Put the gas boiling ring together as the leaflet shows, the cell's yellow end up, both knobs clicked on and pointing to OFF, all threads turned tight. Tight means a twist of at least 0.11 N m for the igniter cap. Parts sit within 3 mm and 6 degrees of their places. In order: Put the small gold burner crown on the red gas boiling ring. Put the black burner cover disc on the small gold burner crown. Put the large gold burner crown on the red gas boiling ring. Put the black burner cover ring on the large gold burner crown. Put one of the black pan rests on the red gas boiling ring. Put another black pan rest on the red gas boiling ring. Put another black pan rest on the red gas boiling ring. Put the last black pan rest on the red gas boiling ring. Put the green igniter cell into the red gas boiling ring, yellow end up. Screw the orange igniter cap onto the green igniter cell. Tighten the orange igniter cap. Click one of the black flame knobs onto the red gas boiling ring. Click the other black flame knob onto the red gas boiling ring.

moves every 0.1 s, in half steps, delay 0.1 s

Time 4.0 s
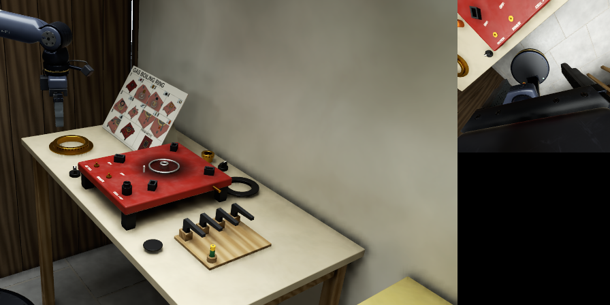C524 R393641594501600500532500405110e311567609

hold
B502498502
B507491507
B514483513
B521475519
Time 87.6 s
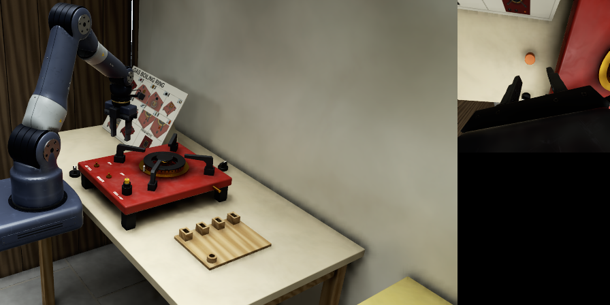C524 R421692682500600500589499454054e395577621

R499566506502488500500
R502534498
hold
hold
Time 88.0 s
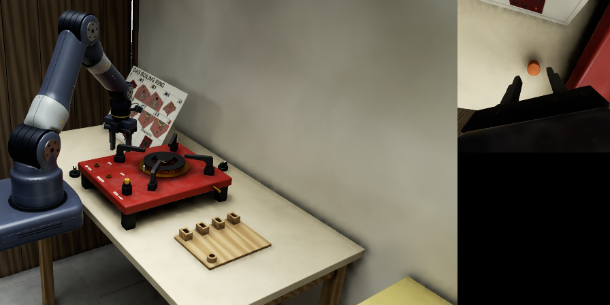C524 R420704684500600500592500462054e398584631

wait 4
R499498496
hold
hold
hold
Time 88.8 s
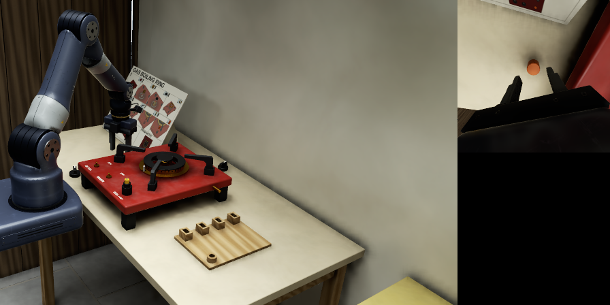C524 R420704684500600500592500462054e398584630

R500522500
R500544500
R500544500
R500532498502500500500
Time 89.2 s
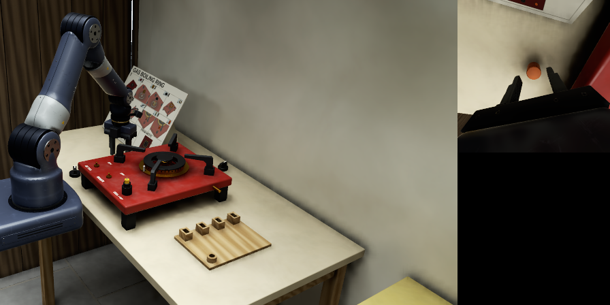C524 R420710684500600500592500462054e399586633

R500528498
R500526498
R502514498
hold
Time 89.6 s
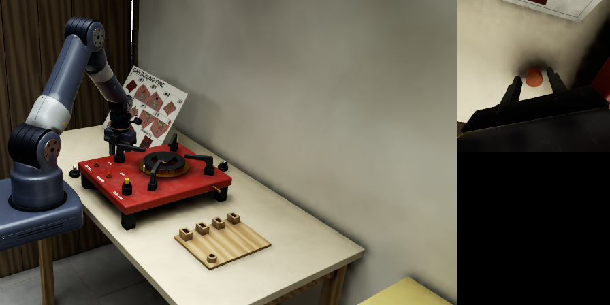C524 R420716684501600501592500462054e401589637

hold
R500498498500500500473
hold
hold
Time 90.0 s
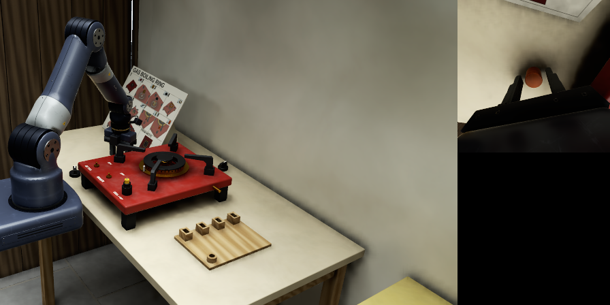C524 R420717684501600501592500462046e401590638

R500500498
hold
hold
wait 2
R500476498500494500500
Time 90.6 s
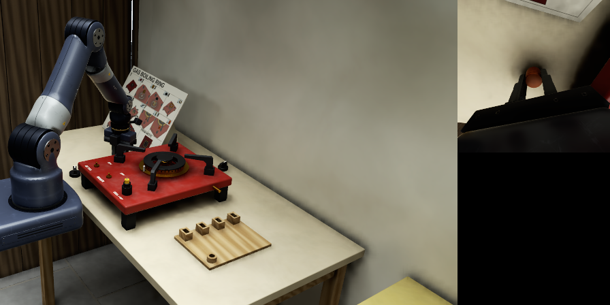C524 R420716684501600501592500462031e401590638

R501446496500486500500
R502414489500474500500
R504392481500462500500
R508384468500454500500
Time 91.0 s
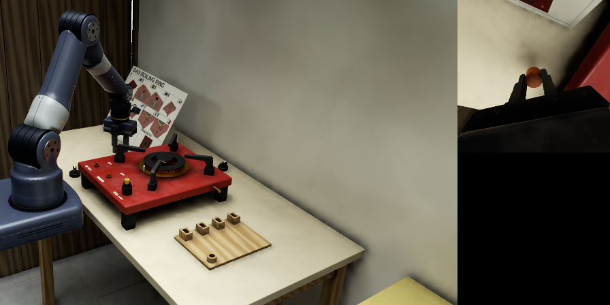C524 R421700683501600501598499480031e397581627

R511388455498450500500
R514400438498448500500
R519414423500446500500
R522430410500444500500
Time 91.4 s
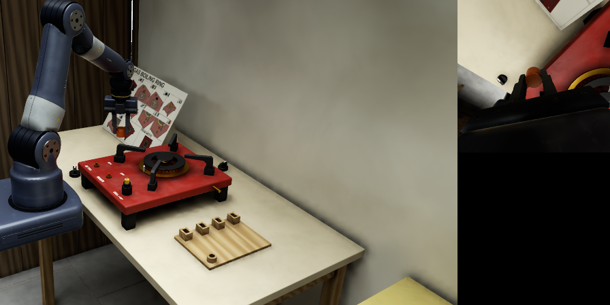C524 R423679672501600501599499515031e393573612

R526446399498442500500
R528464390498442500500
R527478386498442498500
R528490382498440498500
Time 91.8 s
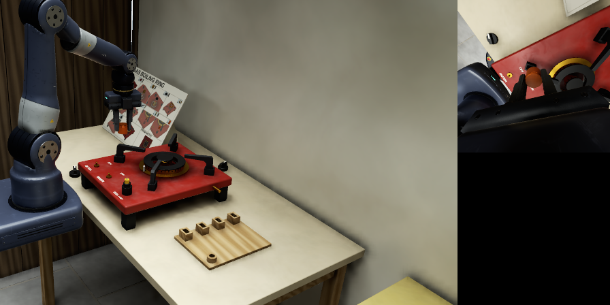C524 R429668646501600501580499560031e383567588

R530498379498442500500
R530500381498444500500
R528502382498444498500
R528504382500446498500
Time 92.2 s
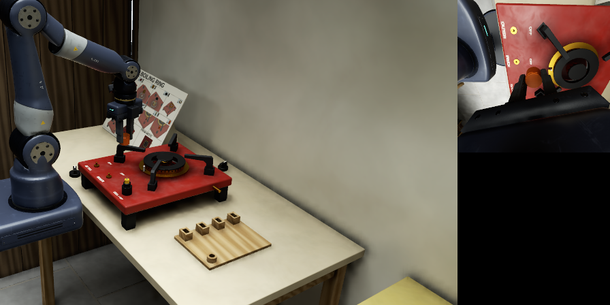C524 R435668624500600501552499586031e377567581

R530508381500450498500
R529522386498452498500
R525538397496458499500
R518548431498472500500
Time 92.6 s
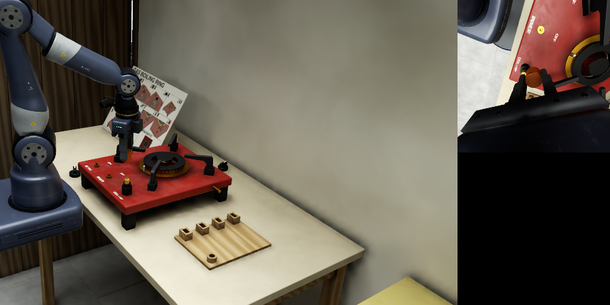C524 R441671599501600502517498599031e371567580

R508548472498486500500
R503530493498494498500
hold
hold
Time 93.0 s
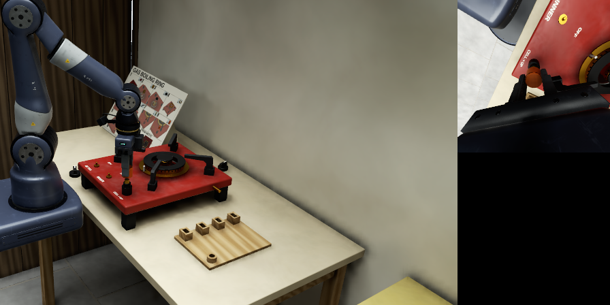C524 R442679593501600500507500600031e377567582

hold
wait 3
R502502502
hold
R500500500
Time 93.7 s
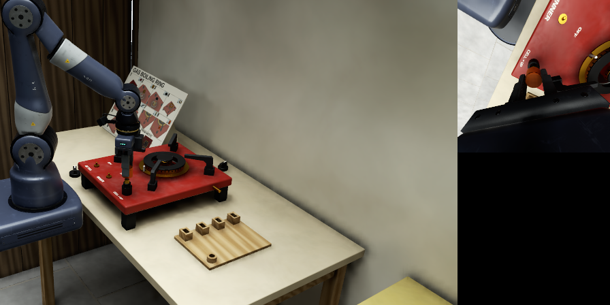C524 R443679593501600500507500600031e377567582

hold
hold
R500504500
R500510498500500502500
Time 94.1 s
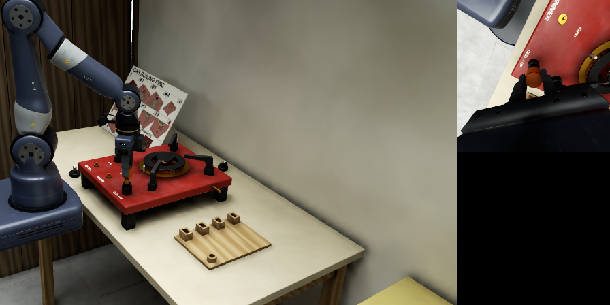C524 R442679593501600500507500600031e377567582

R500518498
R500526500
R500530500
R500528500500508500500
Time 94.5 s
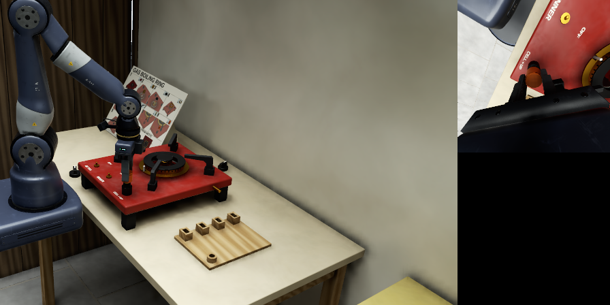C524 R442685593500600501507499600031e383567583

R500518500500546498500
R500506500500586498500
R500506500500606500500
R500506500500610500500
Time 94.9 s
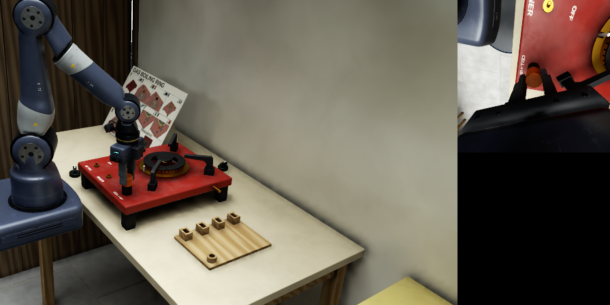C524 R442687593501600500549499587031e384567583

R500506500500610500500
R500506500500612500500
R500506500500612500500
R500506500500610500500
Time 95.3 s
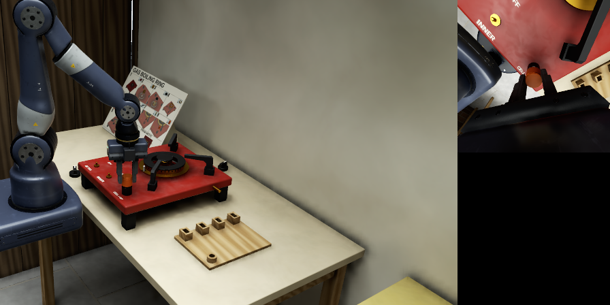C524 R442687593501600500599499513031e384567583

R500506500500612500500
R500506500500610500500
R500506500500612500500
R500506500500612500500
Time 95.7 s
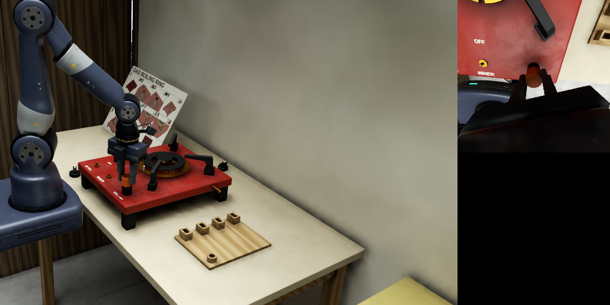C524 R442687593501600500576499435031e384567583

R500506500500612500500
R500506500500612500500
R500504500500612500500
R500504500500610500500
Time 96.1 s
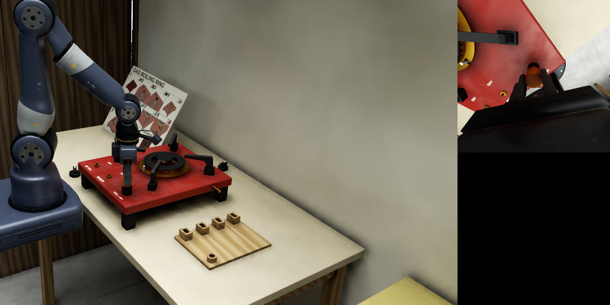C524 R442687593501600500503500400031e384567583

R500504500500612500500
R500504500500610500500
R500504500500610500500
R500504498500612500500
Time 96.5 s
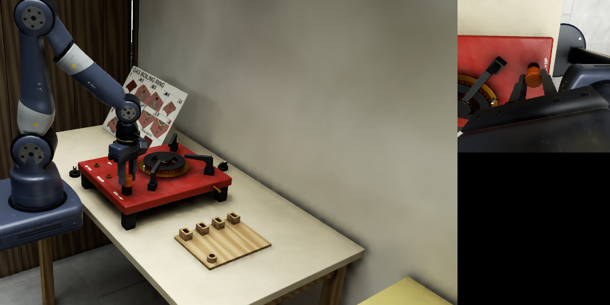C524 R442687593501600500435500424031e385567583

R500504498500610500500
R500504500500610500500
R500504500500610500500
R500504500500610500500
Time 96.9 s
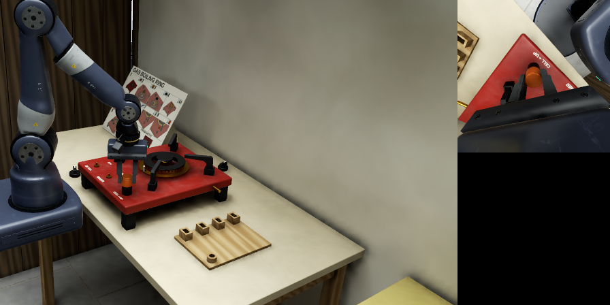C524 R442687593500600500400500507031e385567583

R500504500500610500500
R500504500500610500500
R500504500500612500500
R500504500500604500500
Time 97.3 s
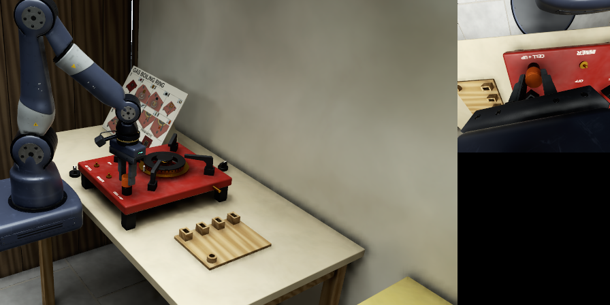C524 R442687593501600500430500572031e385567583

R500504500500566500500
R500504500500524500500
hold
hold
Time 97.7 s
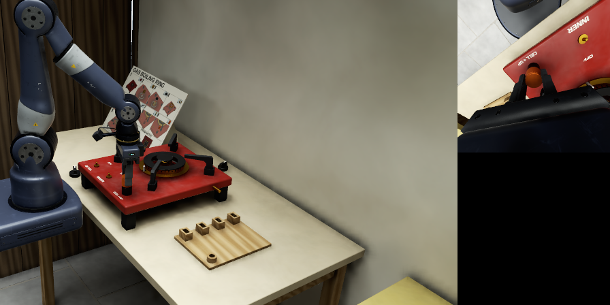C524 R442687593501600500463500593031e385567583

R500504500500500500511
hold
hold
hold
R500498498500476500500
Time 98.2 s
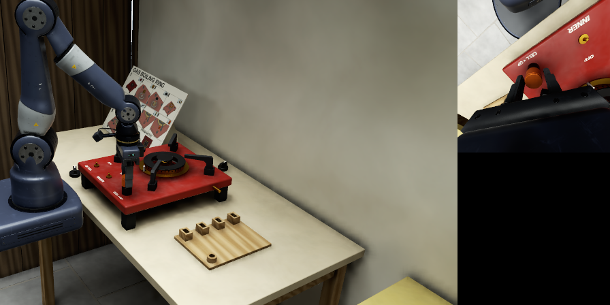C524 R442688593501600500463500593042e385567583

R500498500500430500500
R502500500500400500500
R502500500500392500500
R500500500500392500500
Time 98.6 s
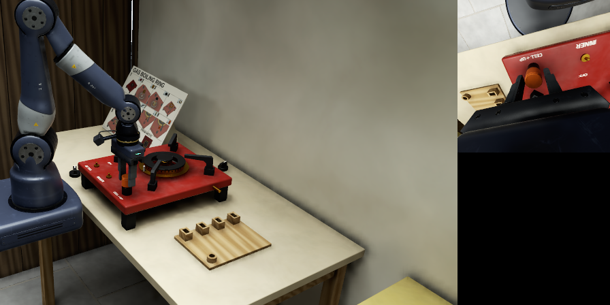C524 R442687593501600500426500568042e385567583

R500500500500388500500
R500500498500388500500
R500500498500390500500
R500500500500390500500
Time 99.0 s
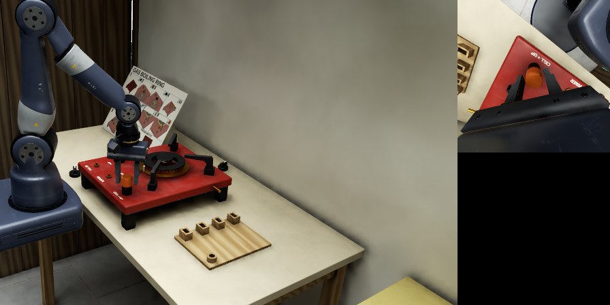C524 R443687593501600500400501491042e385567583

R500498500500388500500
R500498500500390502500
R500500500500388502500
R500502500500390500500
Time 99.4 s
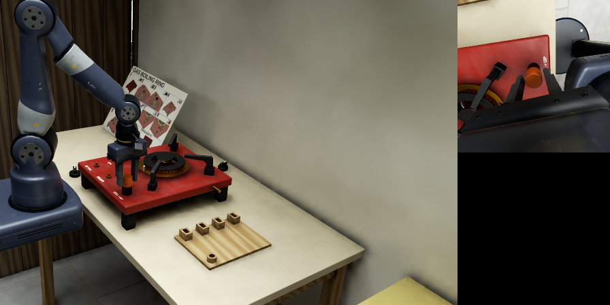C524 R442687593501600500440500420042e385567583

R500500498500390500500
R500500498500390500500
R500500500500390500500
R500500500500390500500
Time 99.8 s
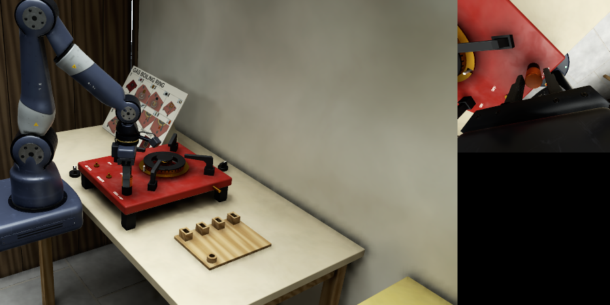C524 R442687593501600500519500402042e385567583

R500498500500390500500
R500500500500388500500
R500500500500388500500
R500500500500388502500
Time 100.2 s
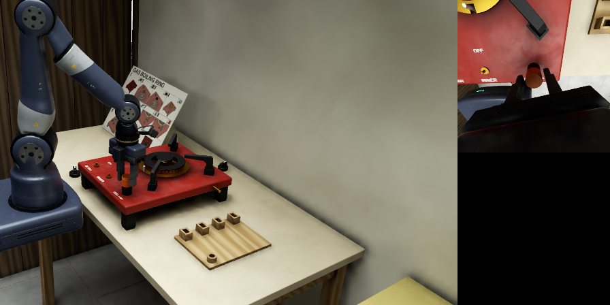C524 R442687593501600500585499448042e385567583

R502500500500390500500
R502500498500392500500
R500500498500390500500
R500500500500388500500
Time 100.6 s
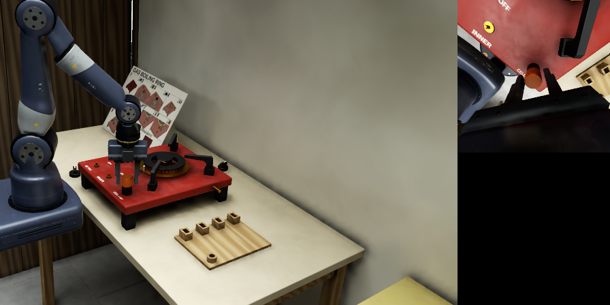C524 R442687593501600500596499529042e385567583

R500500500500390500500
R500500500500388500500
R500500500500390500500
R500498500500414500485
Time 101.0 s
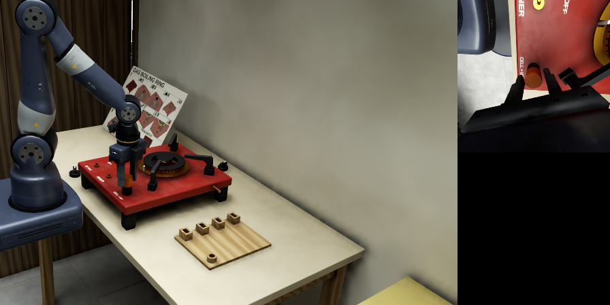C524 R443688593501600500532500595042e385567583

R500498498500460500500
hold
hold
hold
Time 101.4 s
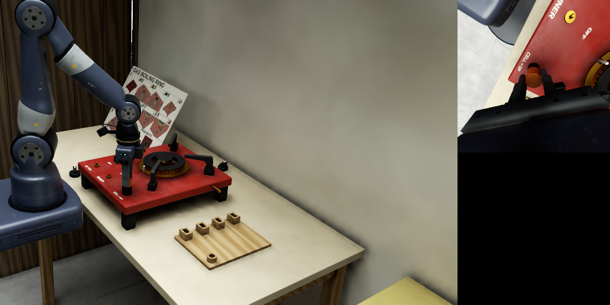C524 R442687593501600500504500600031e385567583

hold
R500500500500526500500
R500500500500570500500
R500500500500600500500
R500500500500608500500
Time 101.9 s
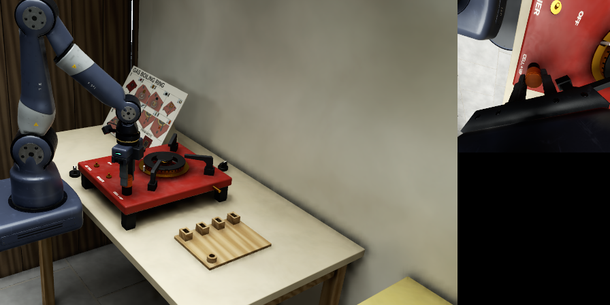C524 R442687593501600500539500592031e385567583

R500500500500610500500
R500500500500610500500
R500500500500610500500
R500500500500610500500
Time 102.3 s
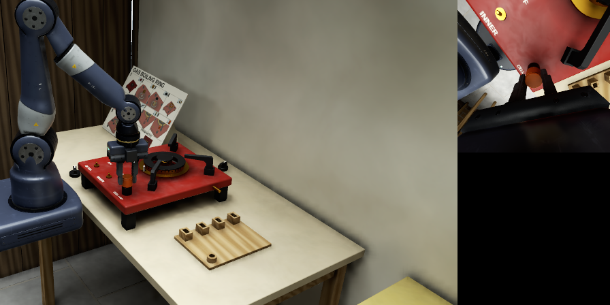C524 R442687593500600500597500523031e385567583

R500500500500610500500
R500500500500610500500
R500500500500608500500
R500500500498610500500
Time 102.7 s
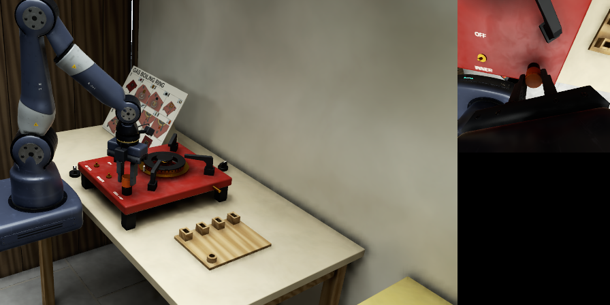C524 R442687593500600500588500453031e385567583

R500500500498610500500
R502500500500608500500
R502500500500610498500
R502500500500612498500
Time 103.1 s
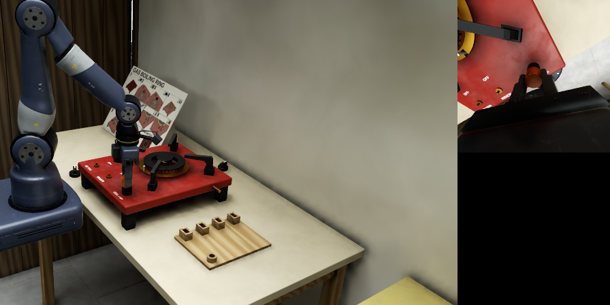C524 R442688593500600500524500403031e385567583

R502500500500610500500
R502500500498612500500
R502500500498612500500
R502500500500610500500
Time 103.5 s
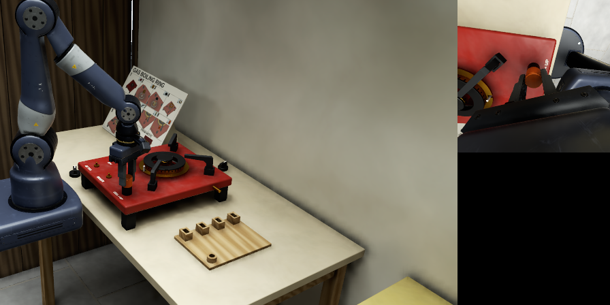C524 R442688593500600500444500417031e385567583

R502500500498610500500
R502500498498612500500
R500500498500610500500
R500500498498610500500
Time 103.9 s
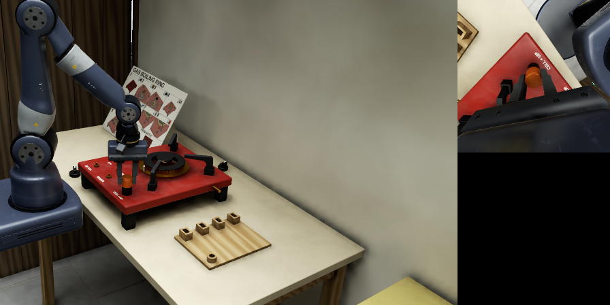C524 R442688593500600500401500486031e385567583

R500500498498612500500
R500500498500610500500
R500500498500612500500
R500500498498610500500
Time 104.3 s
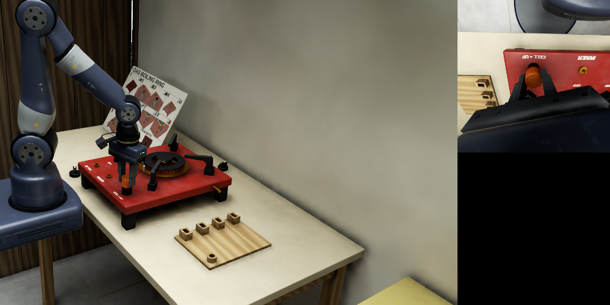C524 R442688593500600500424500565031e385567583

R500500500498586500500
R500500500500542500500
hold
hold
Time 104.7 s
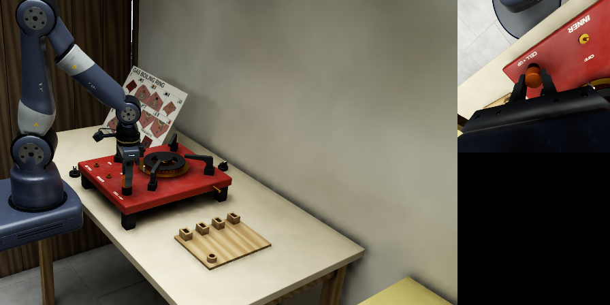C524 R442688593500600500464500593031e386567583

R500500500500500500511
hold
hold
hold
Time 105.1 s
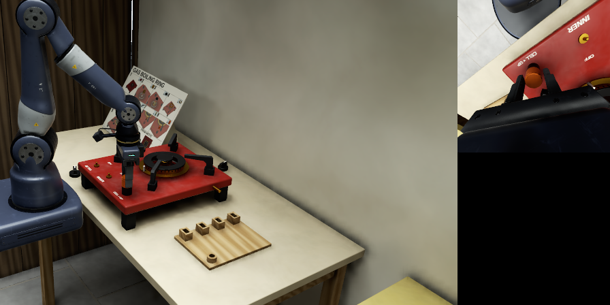C524 R442688593500600500464500593042e386567583

R500500498500492500500
R500500498500460500500
R500498500500428500500
R500498500500412500500
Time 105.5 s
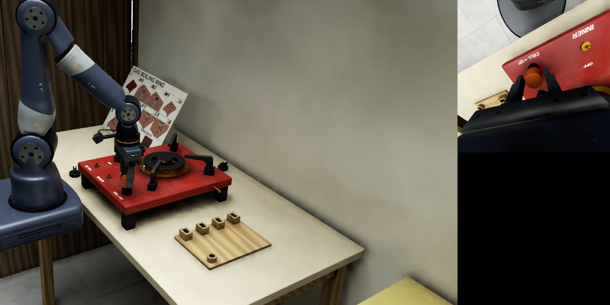C524 R442688593500600500445500584042e386567583

R500498500500410500500
R500498500500408500500
R500498500500408500500
R500500498500410500500
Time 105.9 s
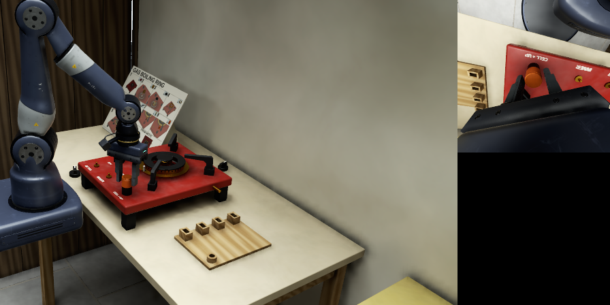C524 R442687593501600500405501530042e385567583

R500500498500414500479
R500498500500448500500
hold
R500500500500498500500
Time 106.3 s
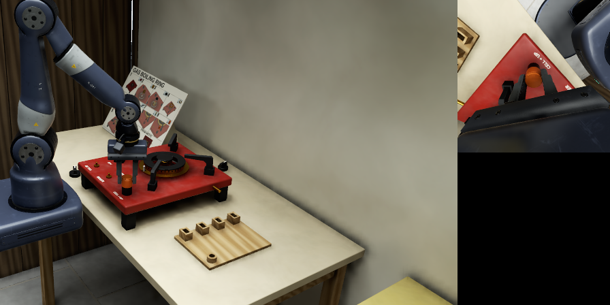C524 R442687593501600500402501481032e385567583

R500500500500506500500
R500500500500538500500
R500500500500574500500
R500500500500588500500
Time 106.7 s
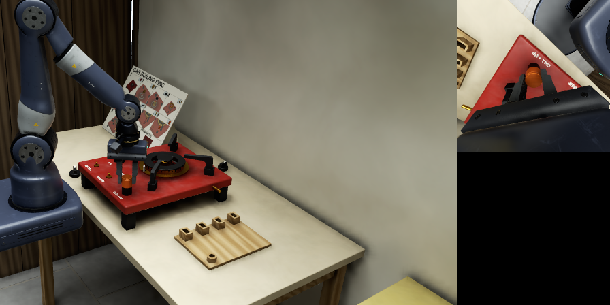C524 R442687593501600500400501501031e385567583

R500500500502590500500
R500500500500590500500
R500500500500590500500
R500500500500592500500
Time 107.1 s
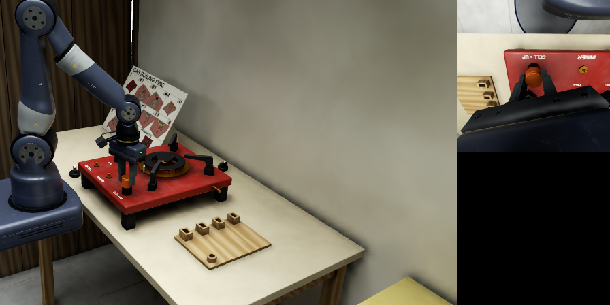C524 R442687593501600500423501564031e385567583

R500500500500588500500
R500500498500558498500
hold
hold
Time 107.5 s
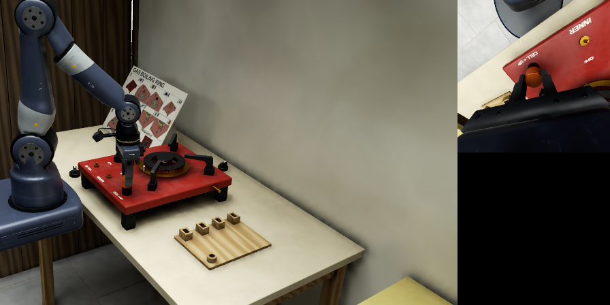C524 R442687593501600500461500592031e385567583

hold
R500500500500504500515
hold
hold
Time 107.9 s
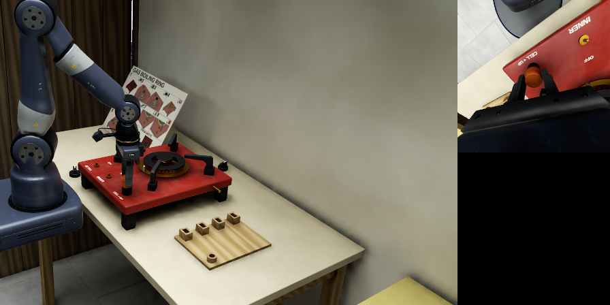C524 R442687593501600500462500593044e385567583

hold
R500486500500498500500
R502462500500494500500
R502446518500472500486
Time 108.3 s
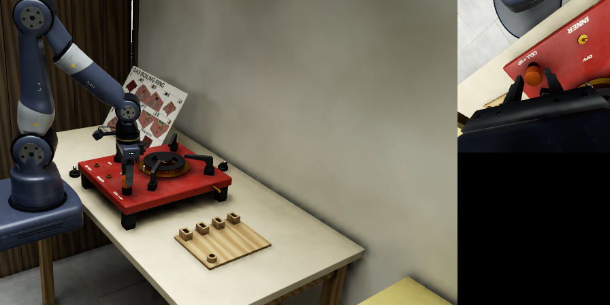C524 R442685593501600500462500592046e384567583

R498444547500438500500
R492456569500416500500
R486474579500410500500
R480488580500408500500
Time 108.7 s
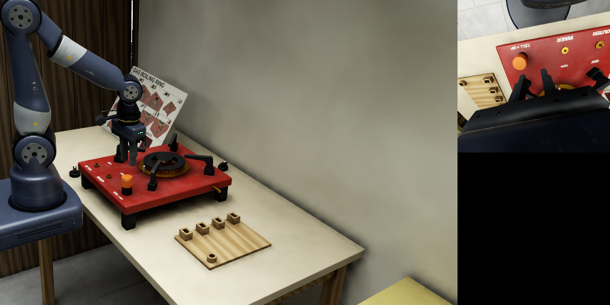C524 R441674604502600500423501564032e376567581

R475496575500408502500
R470498570500408502500
R467498566500408502500
R464498563500408502500
